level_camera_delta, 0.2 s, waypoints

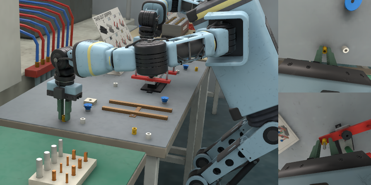R 56 501 1867, 0 100 0, 91 0 -42, 27. L -224 563 1343, -1 100 0, 93 0 -37, 15. Base. Camera 581, 2 32 95, 100 -6 0

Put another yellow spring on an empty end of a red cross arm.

R500480501500500500500 L501482506500500500494 B500500500
